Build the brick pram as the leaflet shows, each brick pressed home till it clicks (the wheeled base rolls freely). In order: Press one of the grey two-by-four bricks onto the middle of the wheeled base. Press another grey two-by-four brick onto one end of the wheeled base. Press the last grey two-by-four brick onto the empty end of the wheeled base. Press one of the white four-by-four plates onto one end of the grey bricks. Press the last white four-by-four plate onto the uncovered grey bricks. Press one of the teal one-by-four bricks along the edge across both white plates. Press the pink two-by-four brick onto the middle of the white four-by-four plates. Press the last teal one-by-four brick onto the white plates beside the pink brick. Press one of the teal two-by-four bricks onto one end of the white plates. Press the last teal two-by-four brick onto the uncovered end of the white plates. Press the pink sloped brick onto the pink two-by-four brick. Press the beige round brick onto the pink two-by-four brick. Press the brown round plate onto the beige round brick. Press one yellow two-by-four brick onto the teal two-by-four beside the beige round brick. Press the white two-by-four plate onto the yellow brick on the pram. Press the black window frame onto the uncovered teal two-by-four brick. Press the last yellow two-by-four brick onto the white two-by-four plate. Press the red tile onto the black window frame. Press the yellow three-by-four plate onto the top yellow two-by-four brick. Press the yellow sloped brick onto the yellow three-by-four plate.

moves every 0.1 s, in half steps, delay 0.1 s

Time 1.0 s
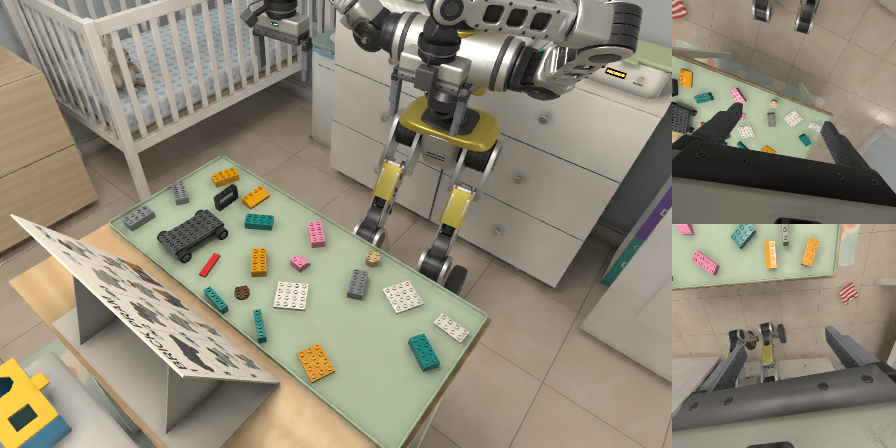C546 R473626494500600500414500551110e475573567 L543617434500600500586500449110e614574439

hold
B500500497
B501500491
B503500481
B505500472
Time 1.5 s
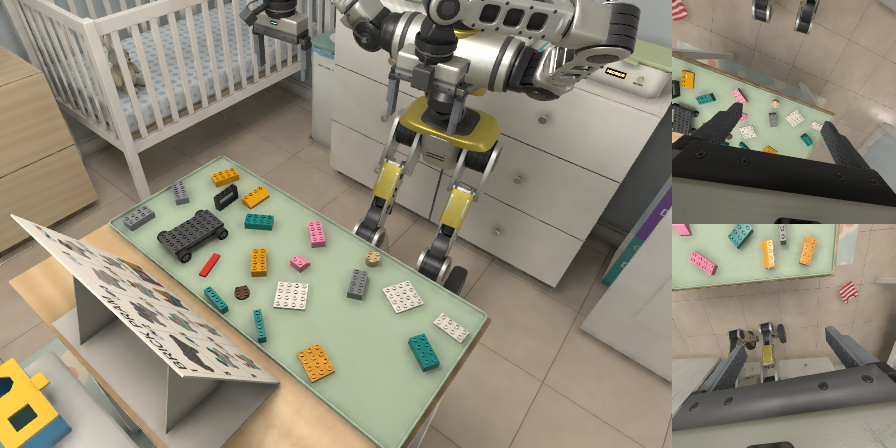C546 R473626496500600500415500552110e475573568 L541617434500600500585500448110e613574438

L498500500 B506500463
R500500502 B507500455
B509499447
L498500502 B510499441
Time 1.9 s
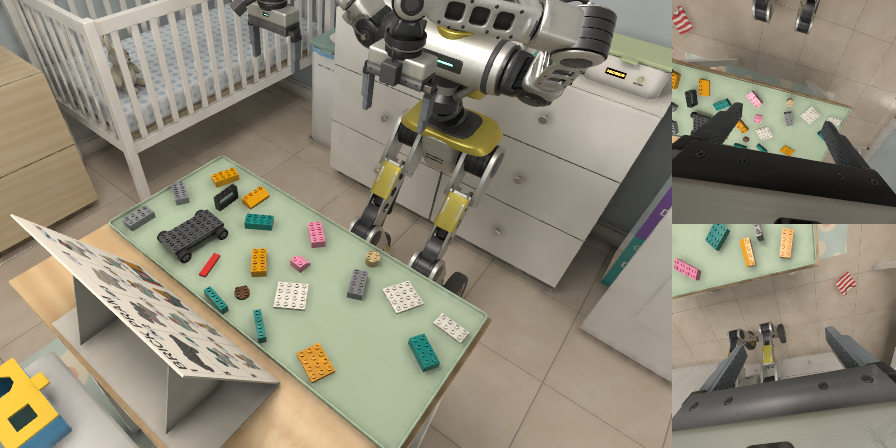C546 R467626508500600500422500563110e478573577 L527617438500600500578500437110e601574433

B510499435
R500500502 B511500430
B511500426
B512499423
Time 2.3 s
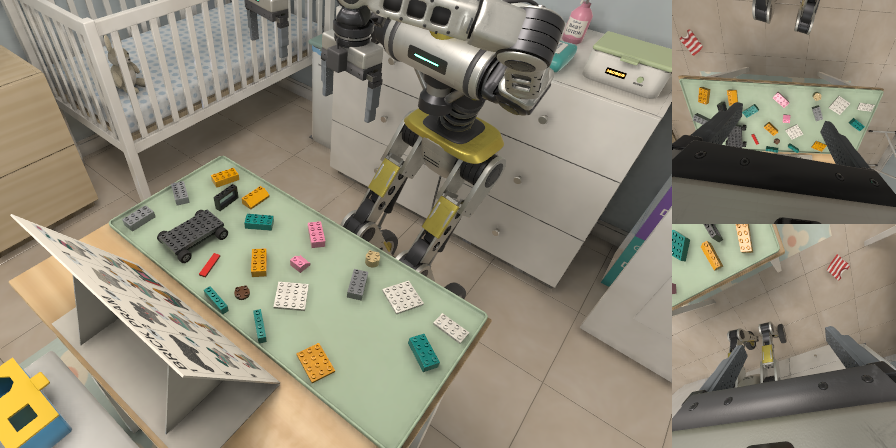C546 R462626529500600500437500577110e486573594 L506617448500600500563500423110e577574428

B512499422
B513499421
R500500500 B513499422
B512499424
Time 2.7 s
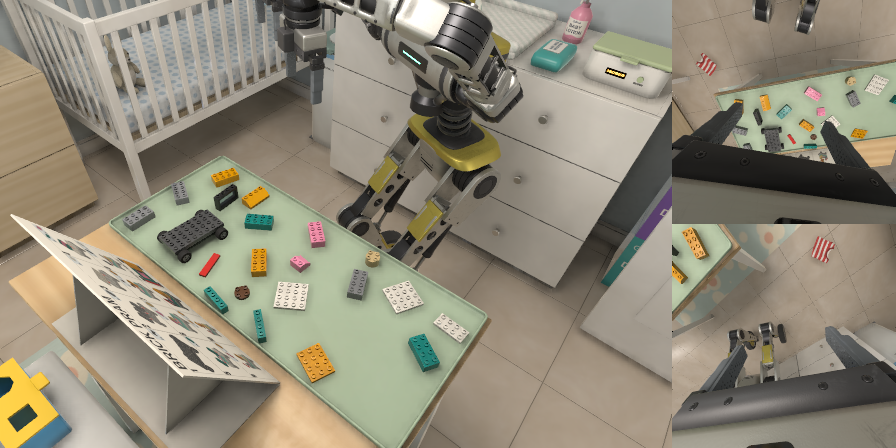C546 R461626554500600500457500590110e500573611 L484617465500600500543500410110e549574429

B511499427
B511499430
B510499435
B509500441
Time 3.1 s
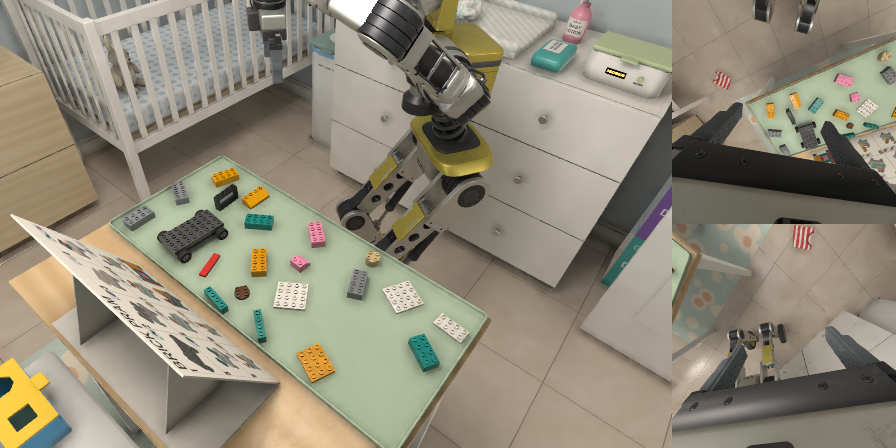C546 R465626577500600500479500598110e517573624 L467617485500600500521500402110e522574435

B508500448
R500500498 B507500456
L500500498 B506500464
B505500473
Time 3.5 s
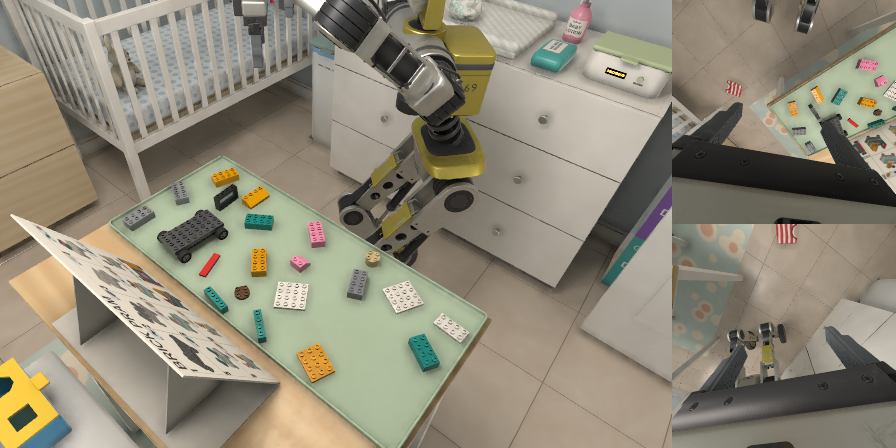C546 R471626592500600500494500600110e531573630 L459617500500600500506500400110e505574443

R500498498 B503500482
B501500491
R500500498 L500500498 B501500501
B505500512
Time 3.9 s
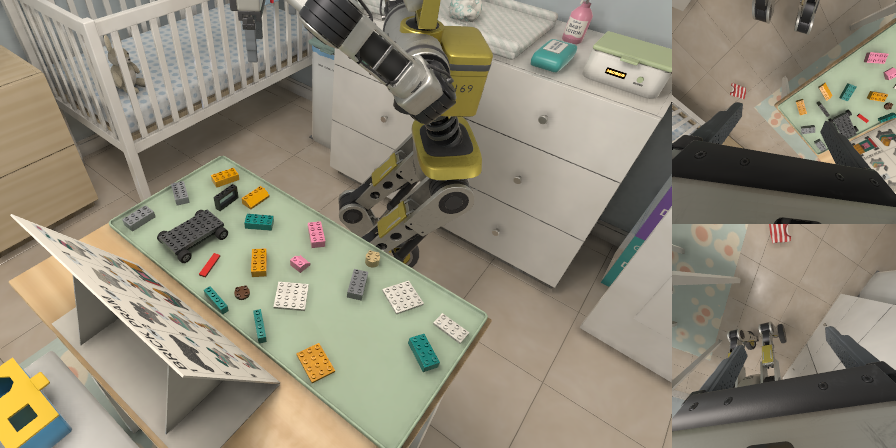C546 R473626596500600500499500600110e536573632 L457617505500600500501500400110e499574447

B510500523
R496500498 L498502498 B515500534
B520501545
B524501554
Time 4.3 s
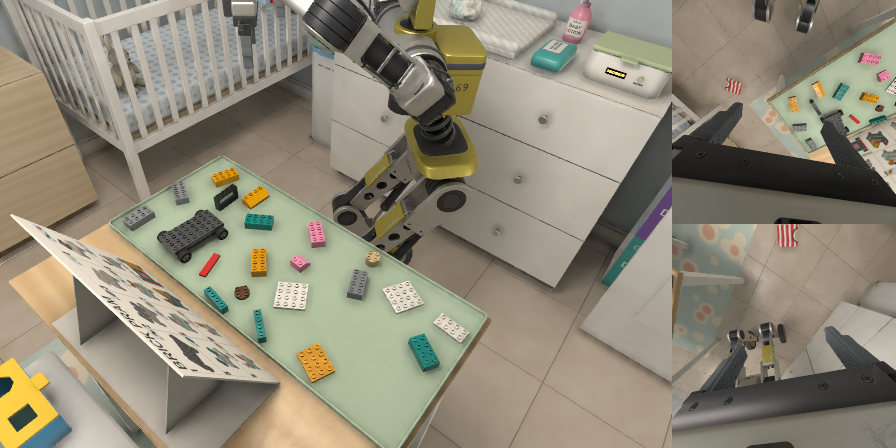C546 R462626588500600500490500600110e524573630 L454617496500600500510500400110e500574442

L498500498 B527501561
R498500500 B529502567
B531502572
B532502575
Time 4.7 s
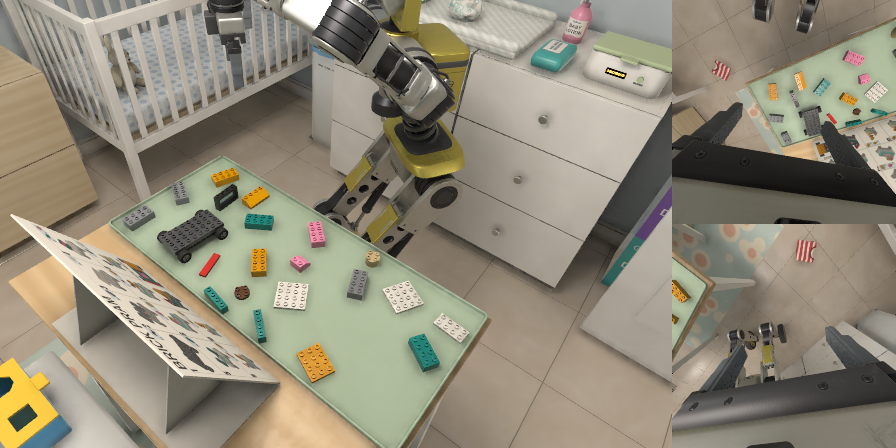C546 R439626565500600500471500596110e493573619 L449617473500600500529500404110e504574430

R500500498 B532502575
L502500500 B532503574
B531503572
B529502568
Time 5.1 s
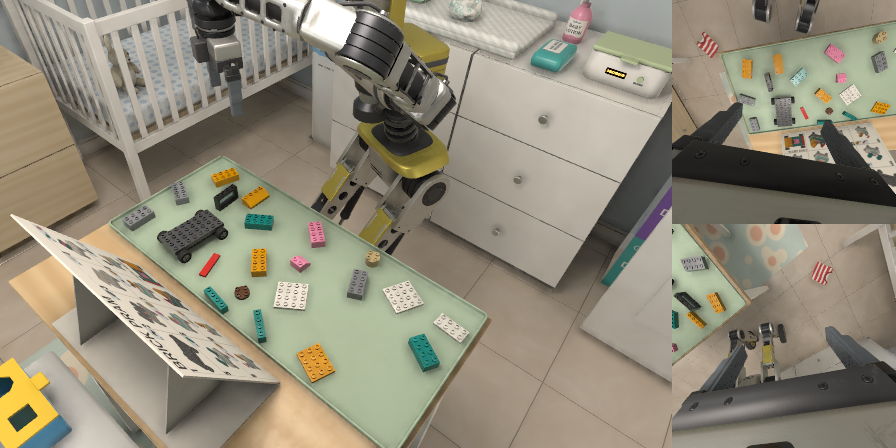C546 R418626533500600500450500586110e459572598 L450617446500600500550500414110e513574417

B527501562
B524501555
R500500502 B519501546
L500500500 B515501536
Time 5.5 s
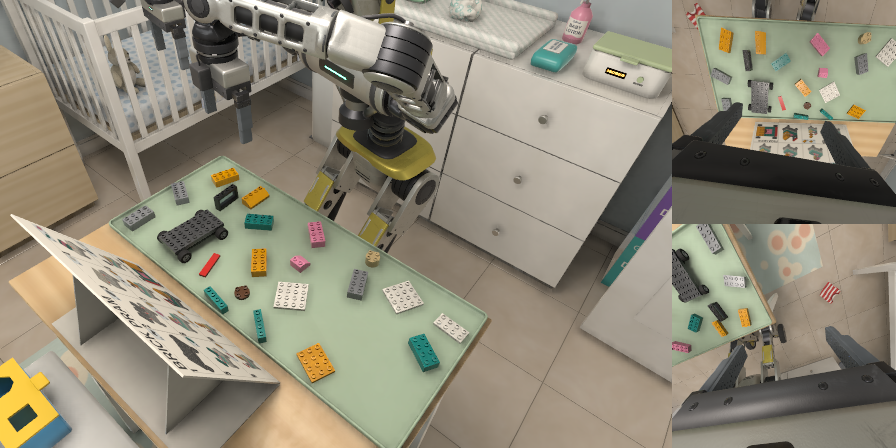C546 R407626504500600500434500575110e434572575 L454618425500600500566500424110e523574408

B511500525
R500500502 L498500502 B506500513
R500500504
hold
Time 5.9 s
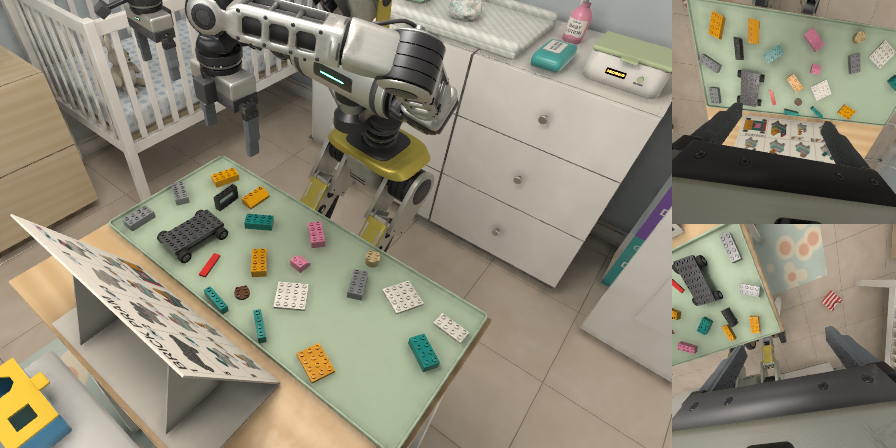C546 R405626494500600500430500571110e425573564 L457618418500600500570500429110e527574405

hold
hold
hold
R500500502
R496500506500504500500
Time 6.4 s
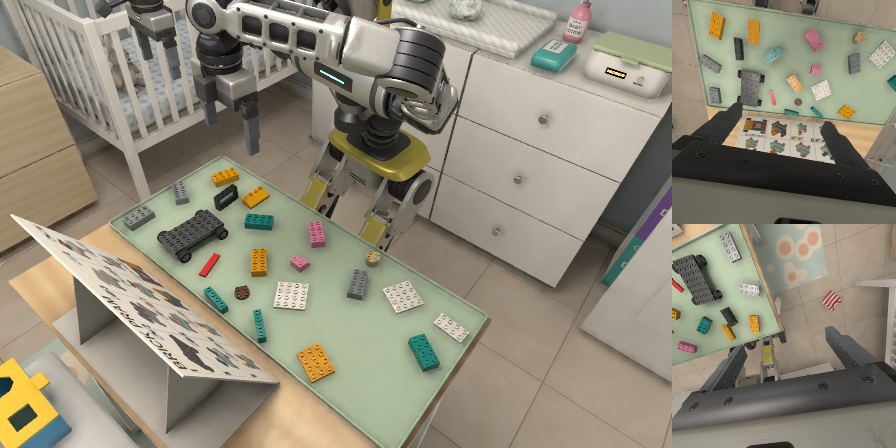C546 R405626495500600500430500571110e425573564 L457617418500600500570500429110e527574405

R490500514498508500500
R486500522496510500500
R484502530496514500500e508512528
R481504536496518500500e512514532
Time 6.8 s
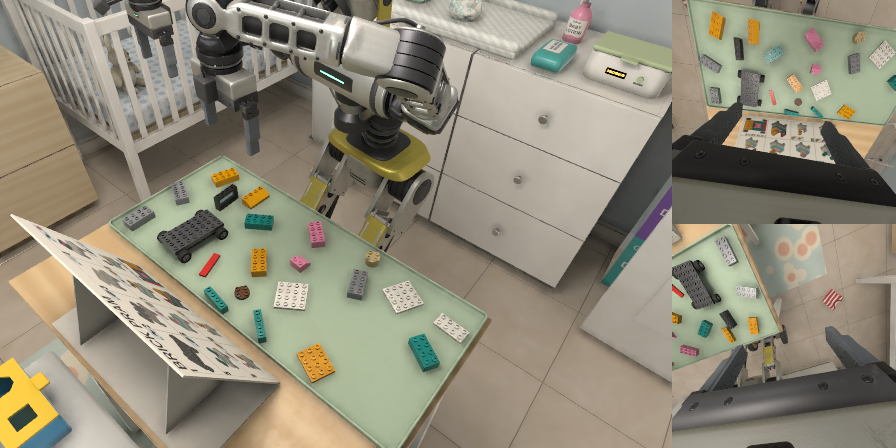C546 R403626498500600498433501575110e425575567 L457617418500600500570500429110e527574405

R479506540494520500500e509522538
R477510544492522498500e507528542
R479516546492522496500e507534544
R481522546492524494500e505542544
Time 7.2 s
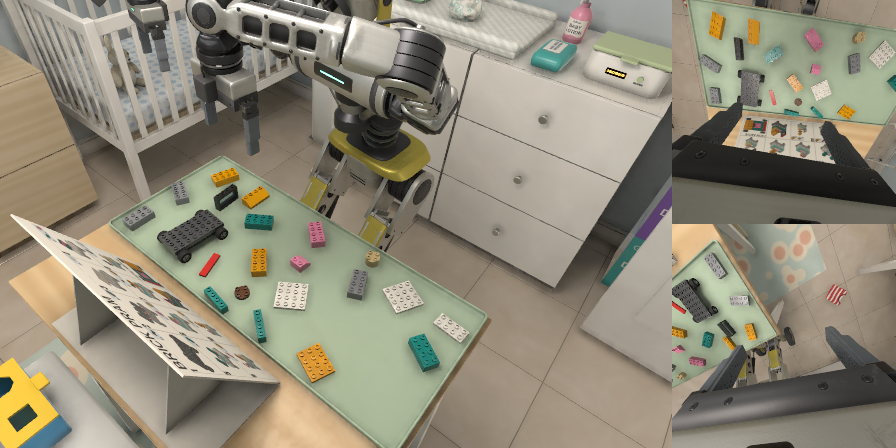C546 R398627506500600493446506584110e427579576 L457617418500600500570500429110e527574405

R483528542490524492500e503550542
R487536538490522492500
R492542530490522490500
R494548520490520488500e494564528
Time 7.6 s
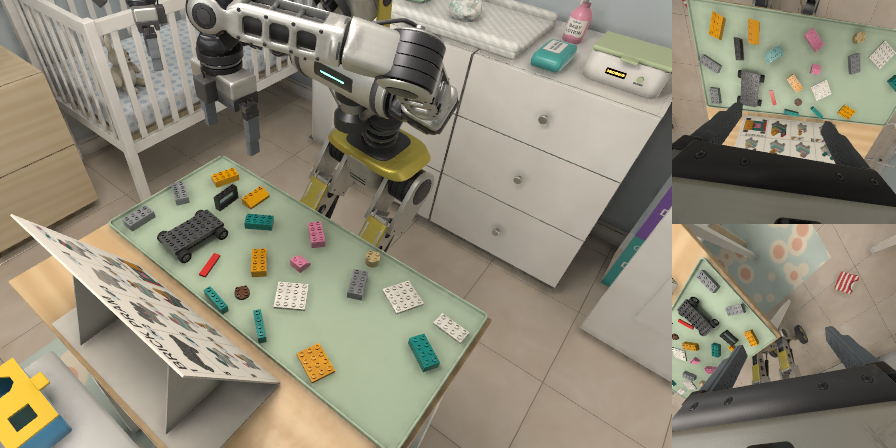C546 R395634516505599485462515591110e427591585 L457618418500600500570500429110e527574405

R498552508490516486500e488568520
R504554496492510486500e482574512
R510554484494506486500e476572500
R512552470494504486500e472566490
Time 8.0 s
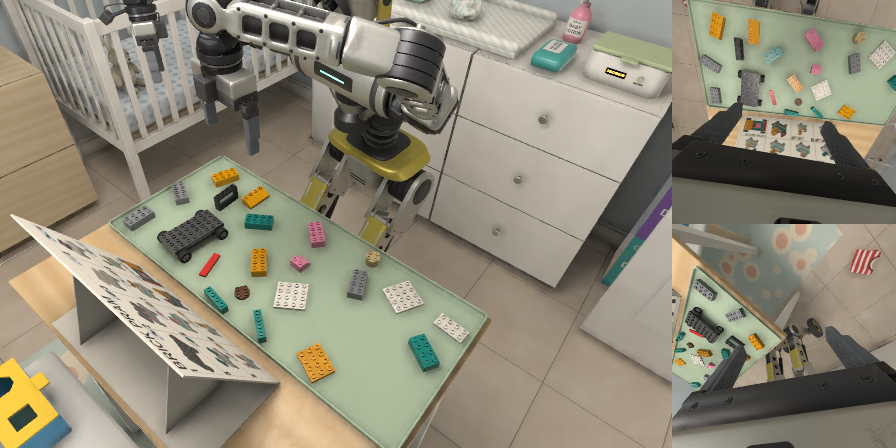C546 R394645518513596477476526594110e425606590 L457617418500600500570500429110e527574405

R515548458496500488500e466562479
R519544450498496490500e464558469
R523538444500494494500e461552463
R525532440504490496500e461538455 Le500496500
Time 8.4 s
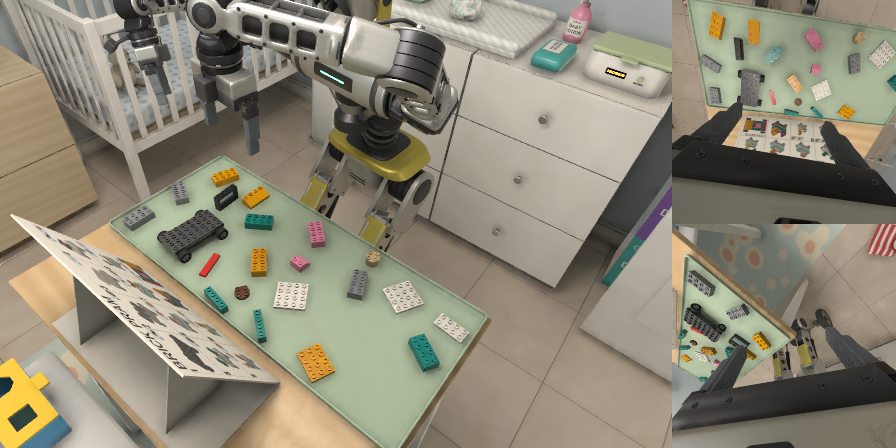C546 R398656509522594474479530593110e418620586 L457617418500600500570500429110e527574405

R525524438506488500500e459524449
R527520434506486502500e459516443
R527514438508486506500e463506443
R525510448510488508500e467500441
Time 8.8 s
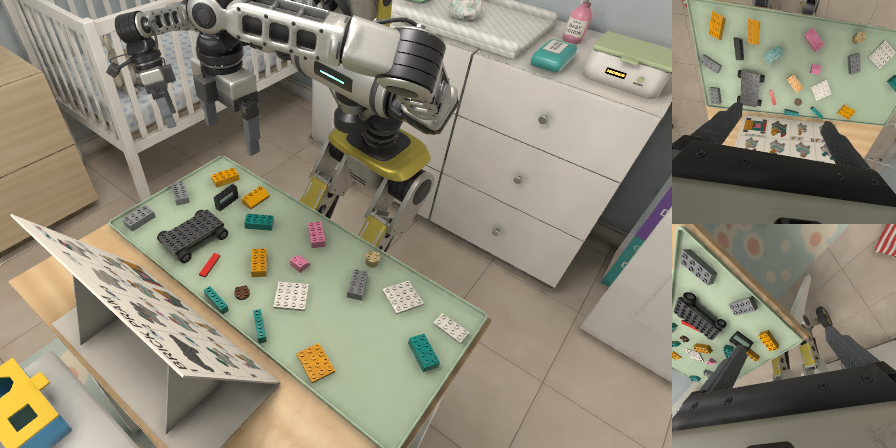C546 R404662496525595480471527592110e409627574 L457618418500600500570500429110e527574405

R521506454510488510500e471492444
R517502458510488512500e475486446
R515498464508488514500e481480452 Le498500500
R512498470508490516500e483476458
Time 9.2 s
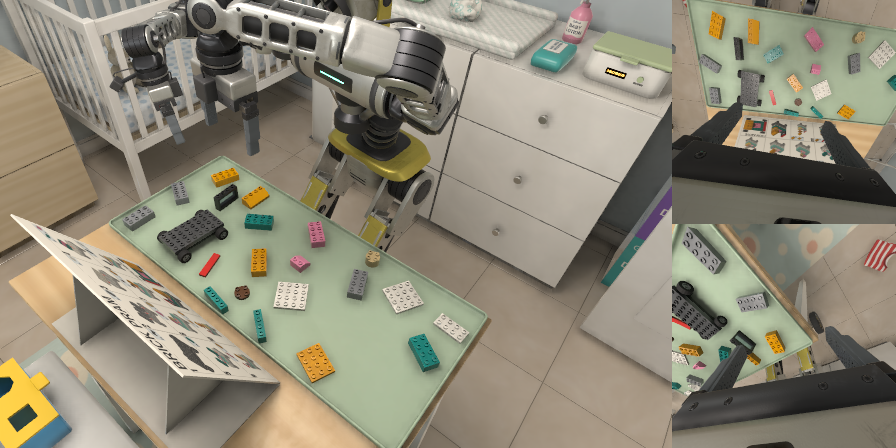C546 R409663485518598490460517590110e403625561 L457617418500600500570500429110e527574405

R508498476508492516500e489478462
R506498480508494514500e491478466 Le500496500
R504498484508496512500e492480472
R502496488506496510500e496480478
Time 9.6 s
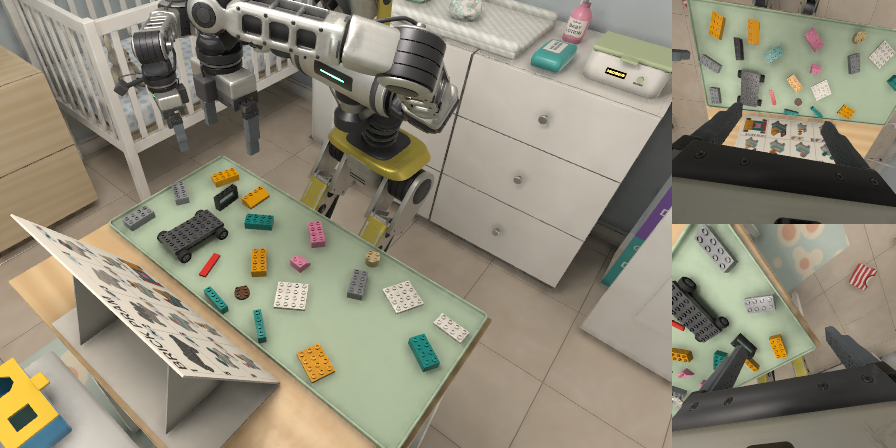C546 R411663479507600496453506588110e400620552 L457617418500600500570500429110e527574405

R500496492504496508500e498484484 Le500504500
Re498494492
R500500498500500502500
hold
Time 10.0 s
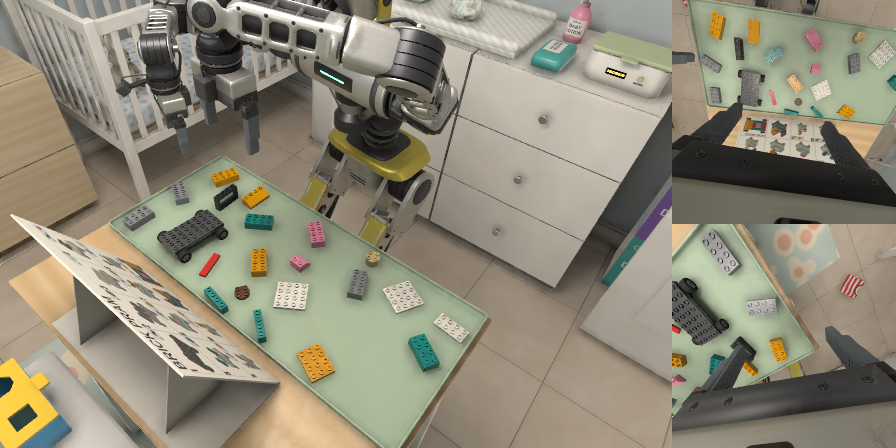C546 R411662477501600500451501587110e400617548 L457617418500600500570500429110e527574405

hold
hold
hold
R500494500 L500494500
R500484500e500482498 L500484500e500490502
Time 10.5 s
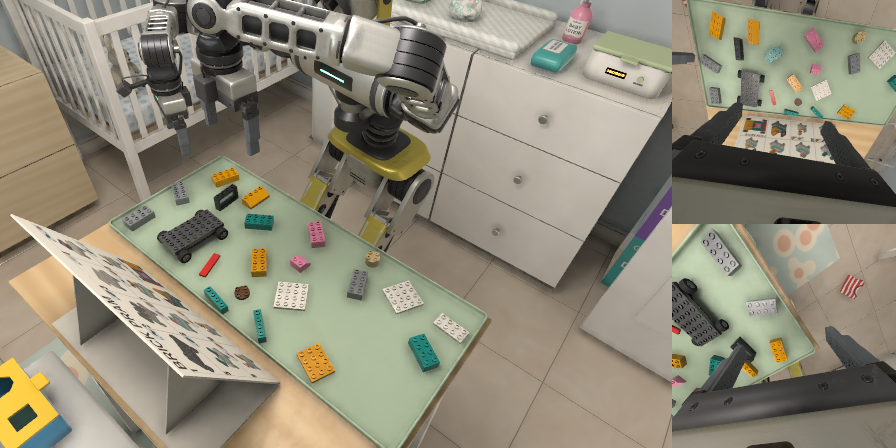C546 R411662477500600500451500587110e400617548 L457618418500600500570500429110e527574405

R500470500e500466498 L500472500e500474500
R502460500e500458498 L500460500e500460500
R502450500e500454498 L500450500e498456502
R500450500e500456496 L500448500e498458502
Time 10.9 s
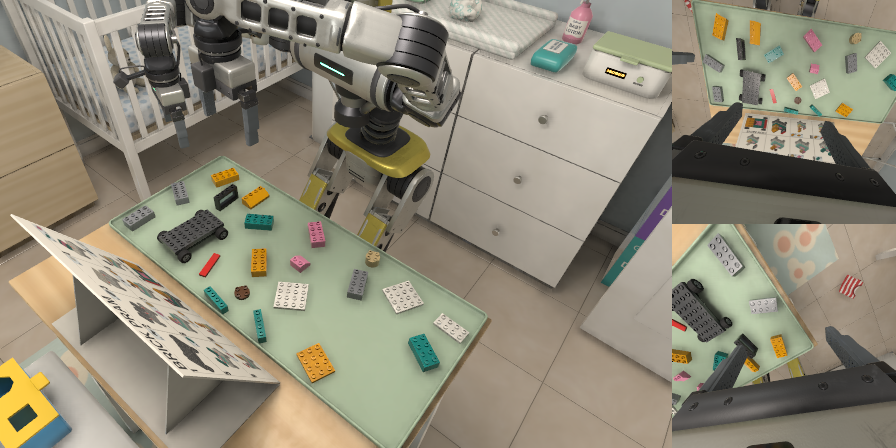C546 R411656477500600500451500587110e400611548 L457611418500600500570500429110e527568405

R498456500e500458498 L500456502e500458502
R500462500e500460498 L500462500e500460500
R500462500e500460498 L500462500e500460500
R500462500e500460498 L500462500e500460500
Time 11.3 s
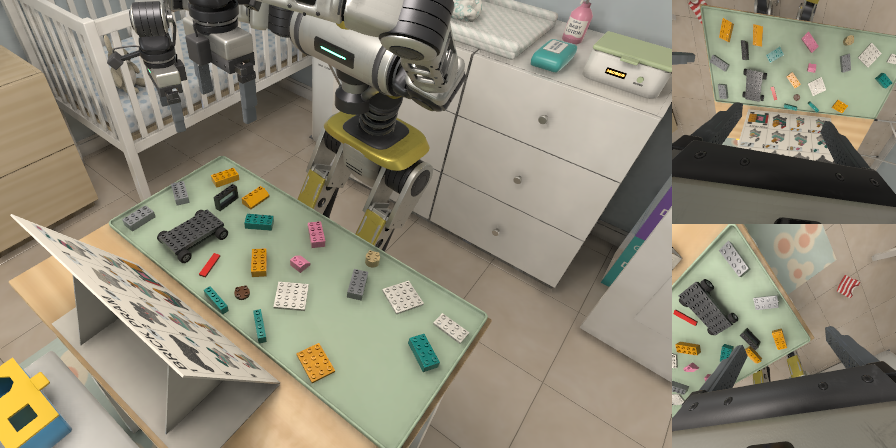C546 R411645477500600500451500587110e400601548 L457601418500600500570500429110e527559405

R500460500e500460498 L500460500e500460500
R500458500e500460498 L500460500e500460500
R500462500e500460498 L500462500e500462500
R500464500e500462498 L500464500e500464500
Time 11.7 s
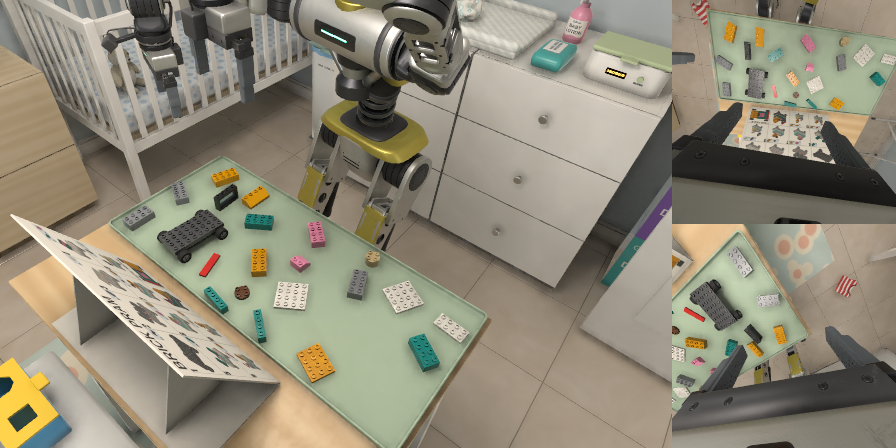C546 R411636477500600500451500587110e400592548 L457592418500600500570500429110e527550405

R500466500e500464498 L500466500e500464498
R500472500e500466500 L500472500e500464496
R500484500e500476500 L500484500e500474496
hold
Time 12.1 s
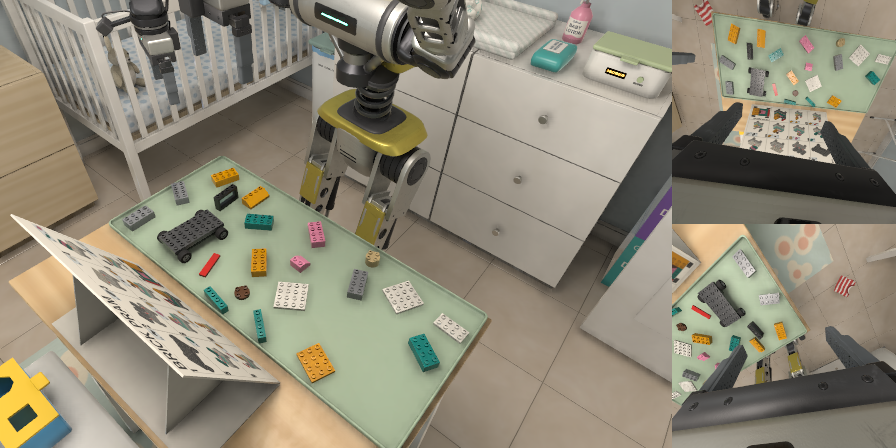C546 R411629477500600500451501587110e400584548 L457584418500600500570500429110e527542405

hold
hold
hold
hold
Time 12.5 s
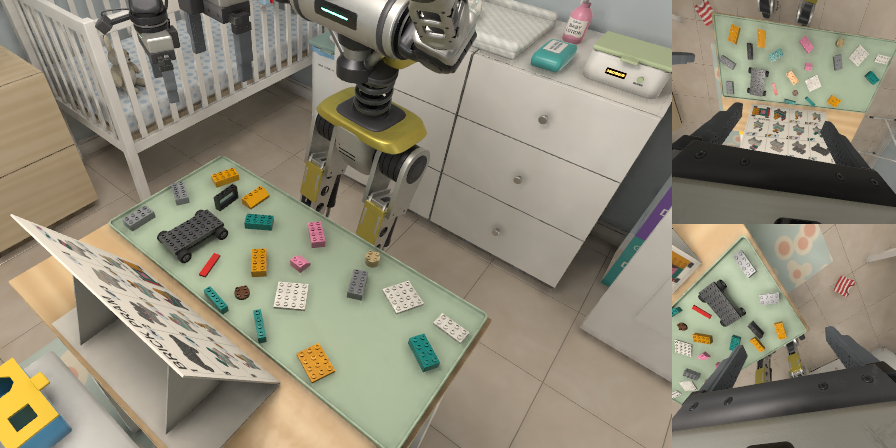C546 R411629477500600500451500587110e400583548 L457584418500600500570500429110e527541405

R498524494500502500465 L518522494500490500465
R498554486 L538546487500478500500
R498576480502504500500 L552562481500470500500
R496586478502506500500 L558572479500466500500e560516469
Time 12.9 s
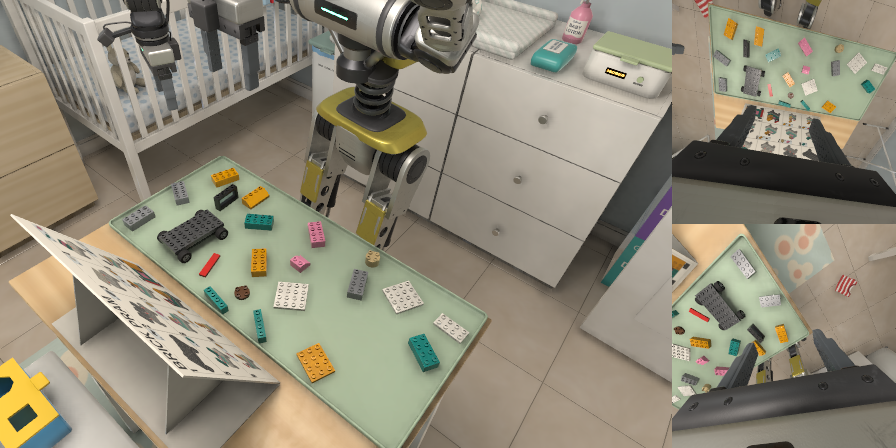C546 R411636475500600500452500588075e400585547 L462591416500600500578500437075e531542402

R494592478500506500500 L562576479500464500500e562518471
R496594478498506502500 L564576479500464500500e560522473
R496594478498506502500 L564576479502464500500e558524475
R496592476500506500500 L562576479502464500500e556528479
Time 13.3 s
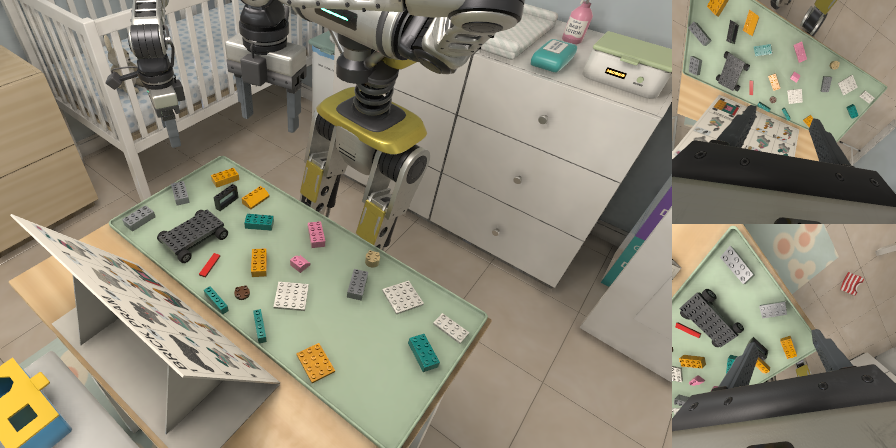C546 R410657470500600500456500590075e399593542 L477608412500600500592500461075e545546395

R496592476500506500500 L562576479500464500500e554530481
R496590480500506500500 L562578479500464498500e554536481
R496578488500506500500 L556582481500464500500e548556475
R498564494 L546584485500466500500e538566473
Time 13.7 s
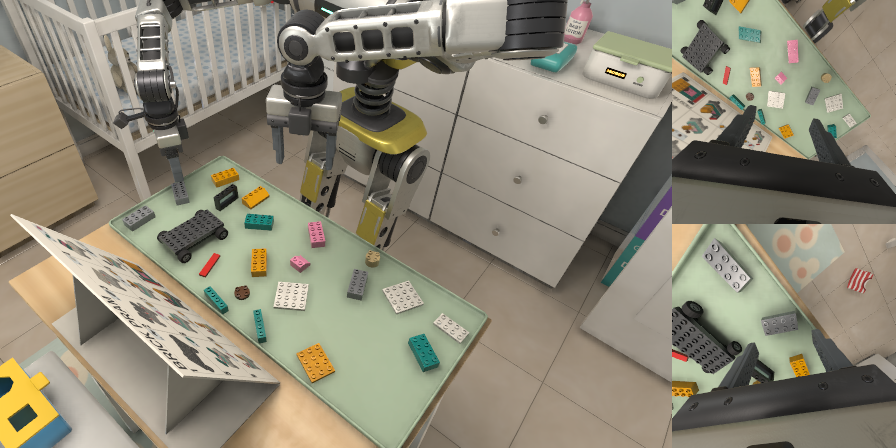C546 R410678466500600501461499592075e400602534 L491625408500600500599500488075e558553391

R498542496498502502500 L526574490500474500500e516554480
R500522498 L508558496500486500500e498534488
R500508500 L502532500e496516494
R500502502 L500510500
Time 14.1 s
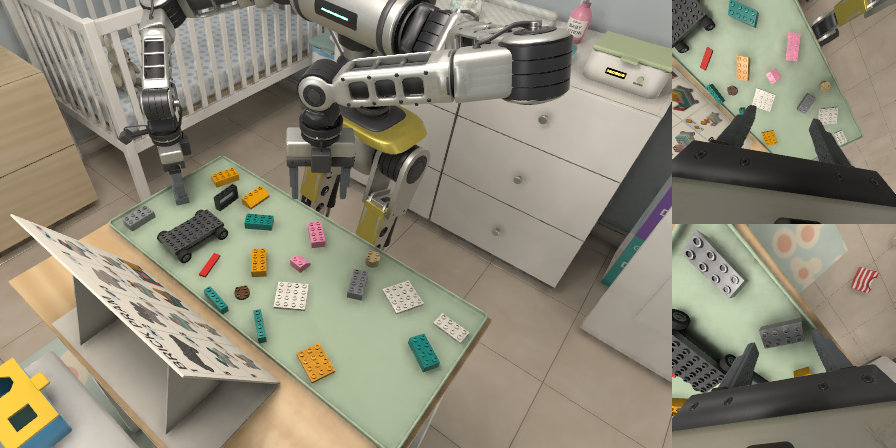C546 R409686465500600500462500593075e401606532 L496640406500600500600500504075e562565387

hold
hold
R500514496
R500528494500502498500
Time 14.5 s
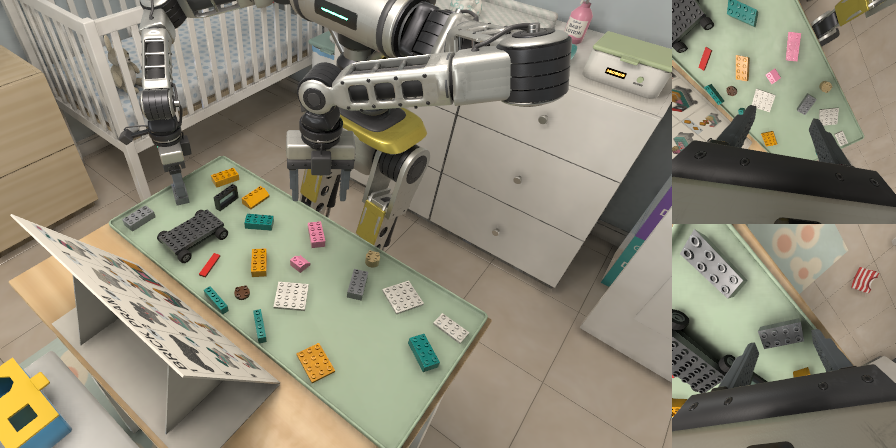C546 R409686465500600500462500593075e401606532 L495641406499600500600500504075e562565386

R500528496
R500516498500500500500
R500508500
hold
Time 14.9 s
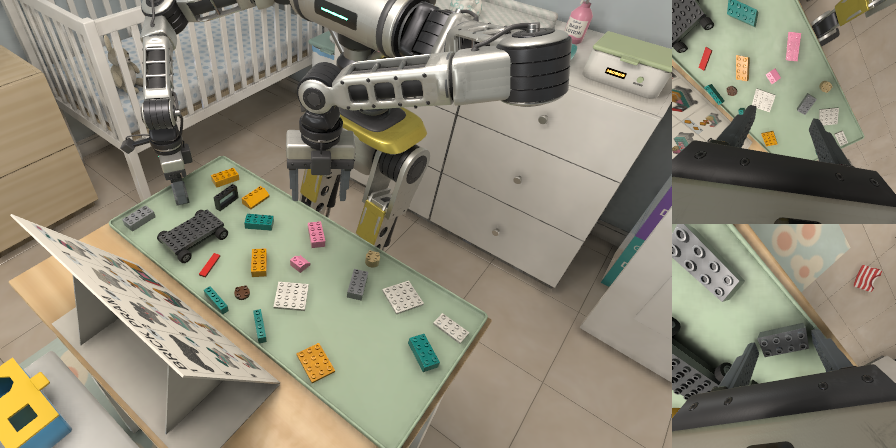C546 R409691464500600500463500593075e402609530 L495641406500600500600500504075e562565386

hold
hold
R500498500500500500478
hold
hold
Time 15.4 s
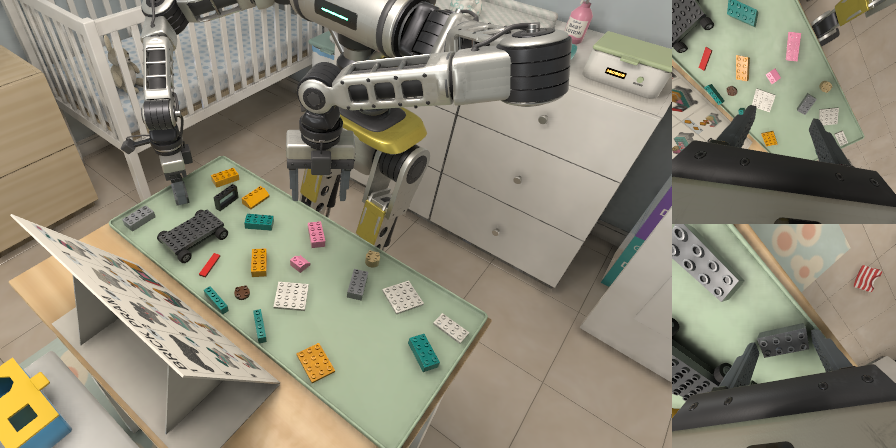C546 R409691464500600500463500593063e402609530 L495641406499600500600500504075e562565386

hold
R500486496500496500500
R504460490500492500500
R512448470500486500500
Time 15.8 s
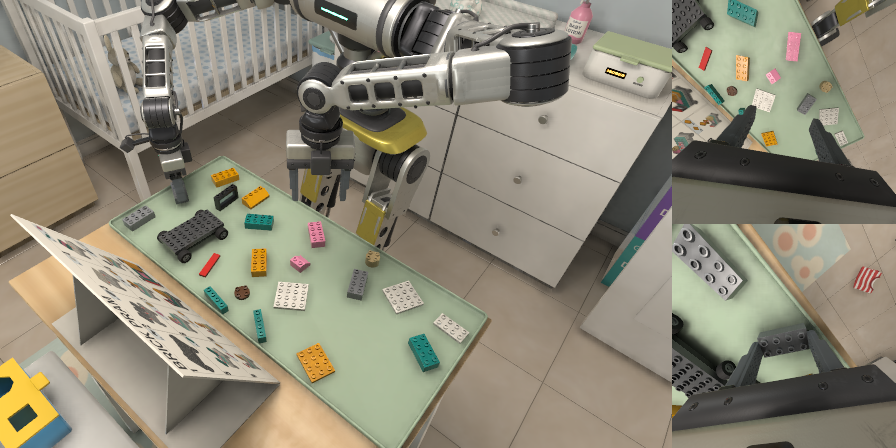C546 R409689464500600500461500592063e402608530 L495641406500600500600500504075e562565386

R525454438500478500500
R533466416500474500500
R537472409500474500500
R537474409500474500500
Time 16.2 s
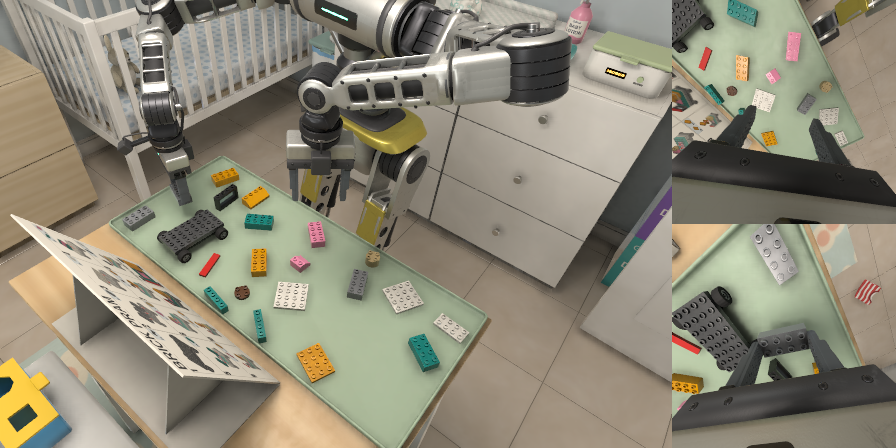C546 R416680449500600500446500584063e402605520 L495641406500600500600500504075e562565386

R537474409500474500500
R533484420498476502500
R525502442498480502500
R513514466498486500500
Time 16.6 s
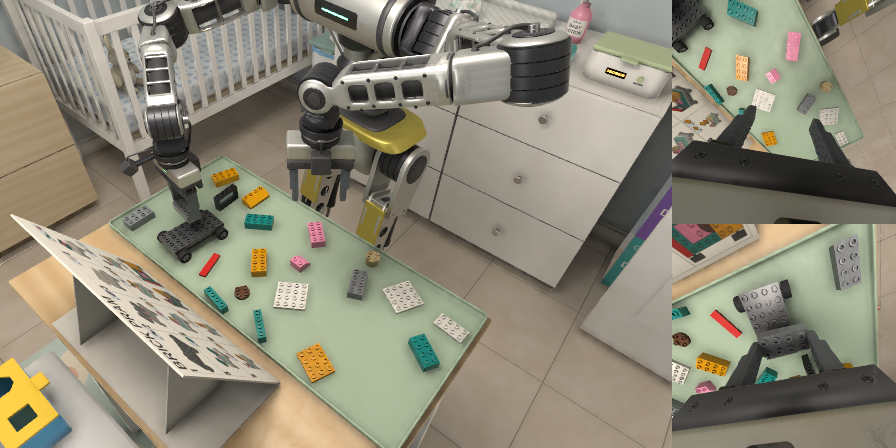C546 R424675431500600500431500572063e409605502 L496641406500600500600500504075e562565386

R504518486
R500516498500500500500
R500514502
R500510502
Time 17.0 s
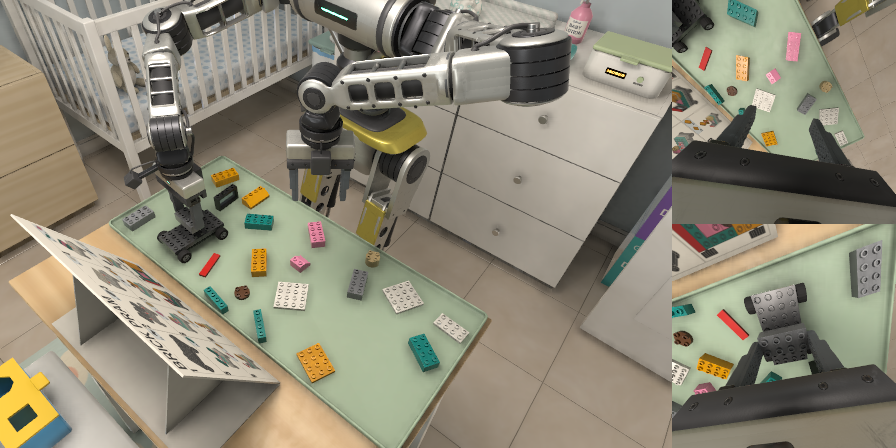C546 R425679428500600500428500569063e412606497 L495641406500600500600500504075e562565386

R500506500
R500504500
hold
hold
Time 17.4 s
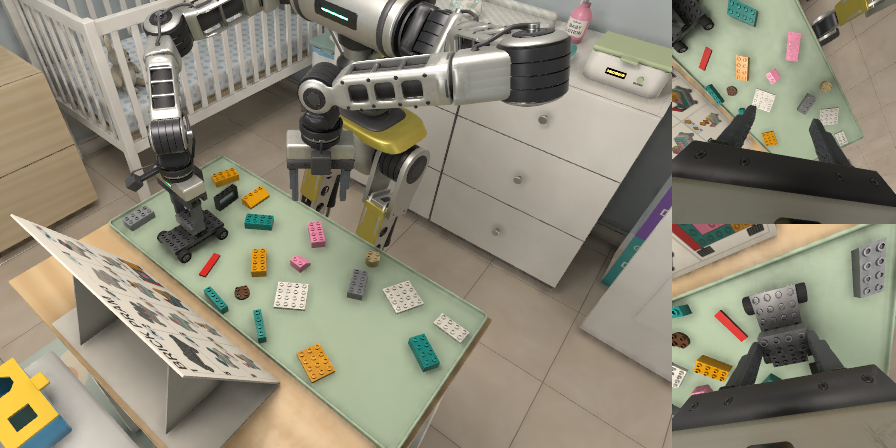C546 R425680428500600500428500569063e412607497 L495641406499600500600500504075e562565386

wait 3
R500502498
R500506496
R500506498
R498506498
R498506500
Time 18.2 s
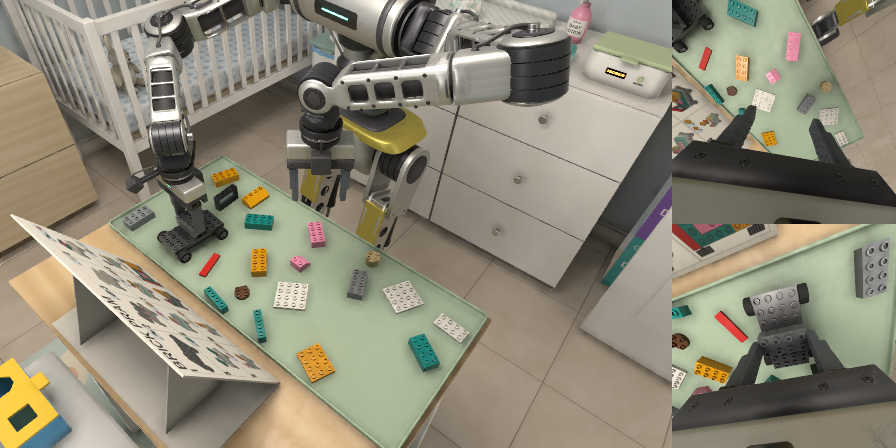C546 R425681428500600500428500569063e413608497 L495641406499600500600500504075e562565386

R500508500
R500510500
R502512500
R502516500
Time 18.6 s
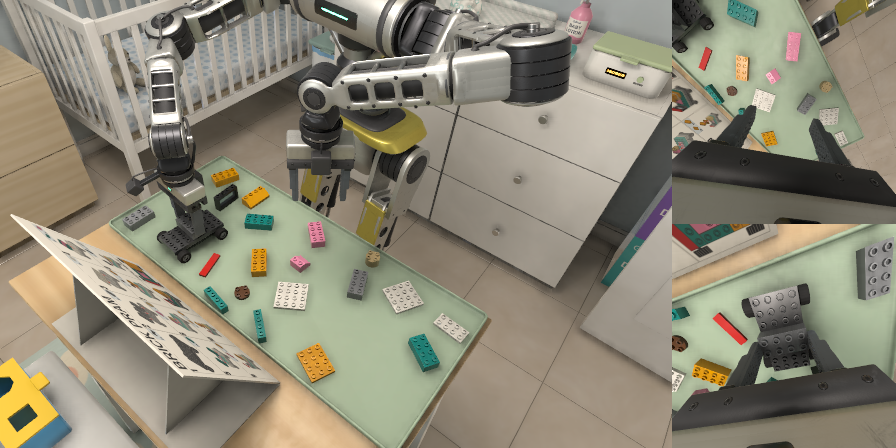C546 R425683428500600500428500569063e413608496 L495641406499600500600501504075e562565386

R502522502
R502522502
hold
R504522504
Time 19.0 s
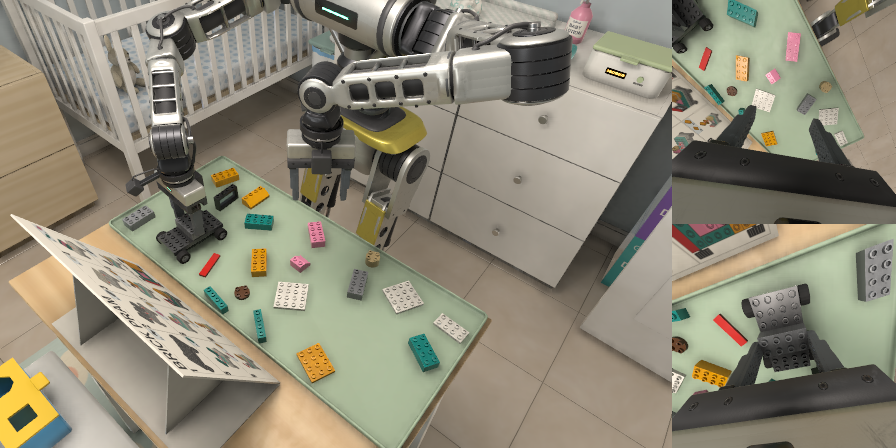C546 R425683427499600499428500569063e413609496 L496641406499600500600501504075e562565386

hold
hold
hold
R504530502
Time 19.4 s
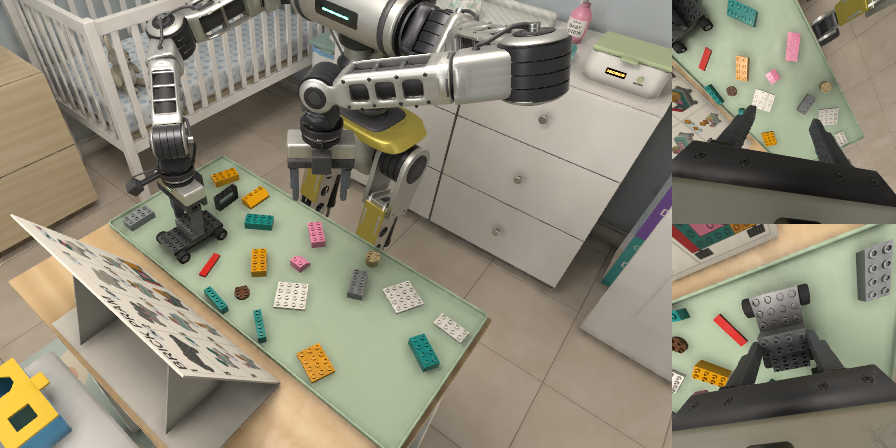C546 R425683427499600499428500569063e413609496 L496641406499600500600501504075e562565386

R504536504
R504534504
R504536504
hold
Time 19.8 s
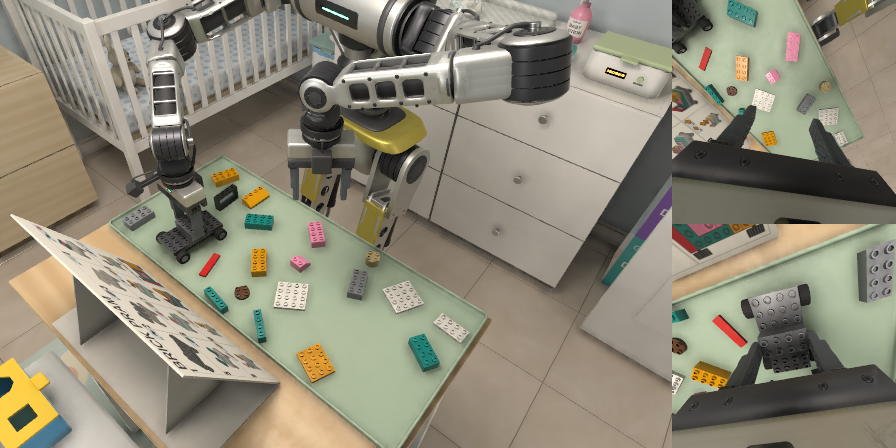C546 R424684427499600499428500569063e414609496 L496641406499600500600501504075e562565386

R506536506
hold
hold
R506524506
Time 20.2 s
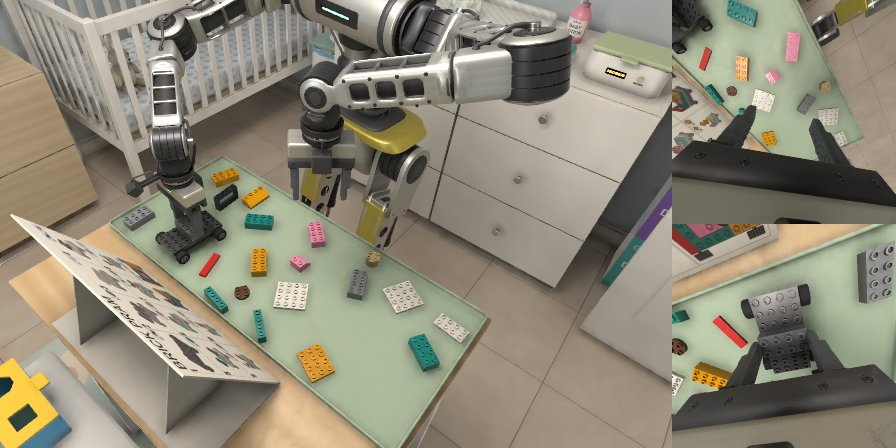C546 R424684427499600499428500569063e414609496 L496641406499600500600501504075e562565386

R506514506
R504508504
R504502504
hold
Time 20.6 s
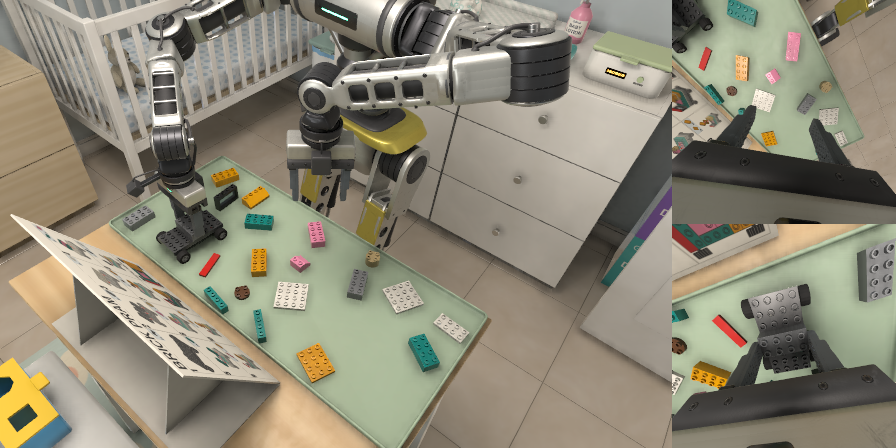C546 R425684427499600499428500569063e413609496 L496641406500600500600500504075e562565386

hold
hold
R500502500500500498511
hold
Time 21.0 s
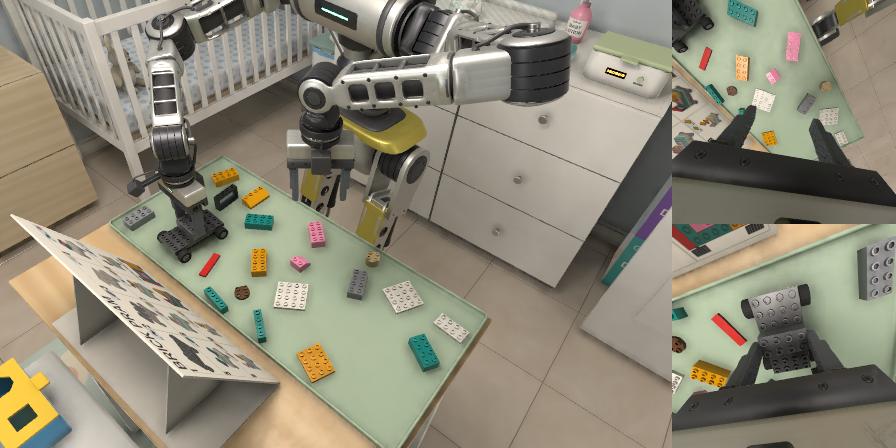C546 R425683428499600500428500569063e413609496 L496641406499600500600501504075e562565386

hold
hold
R500486500500504500500 L504506498500494500500
R500464502500508500500 L510518496500484500500e510526494
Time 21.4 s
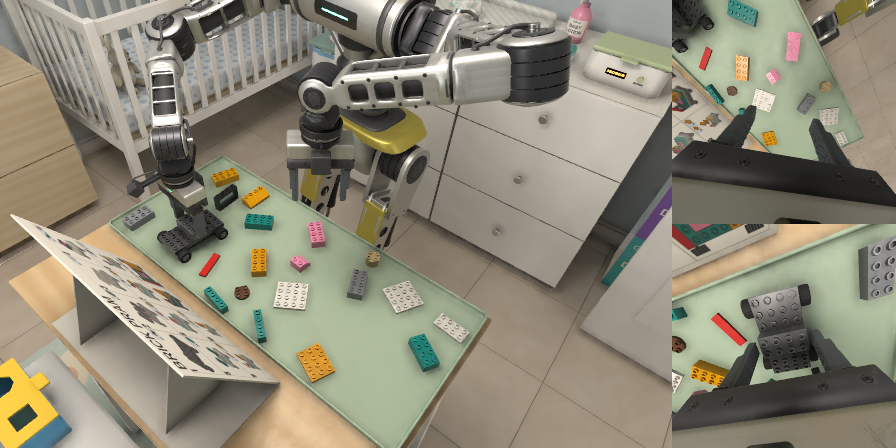C546 R425684428500600500428500569074e413609496 L495641406499600500600501504075e562565386

R492452512500516500500 L516528492500476500500e512534494
R480456530500528500500 L520536490500470500500
R469472548502536500500 L522540490500466500500
R463486555500536500500 L522540490498466500500e522534496
